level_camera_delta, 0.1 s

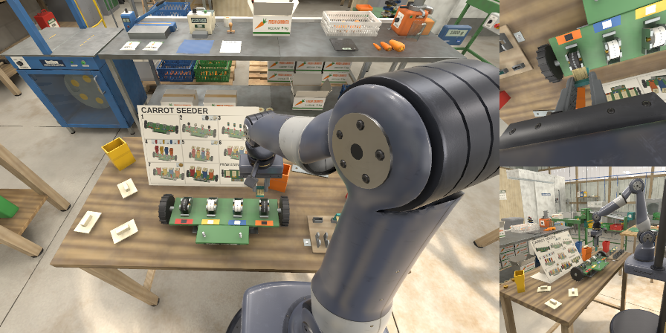R 31 543 383, 2 100 1, -100 2 2, 23. Base. Camera 716, 0 76 65, 100 0 0

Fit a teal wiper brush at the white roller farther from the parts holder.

R446500508499500501477 B500500500
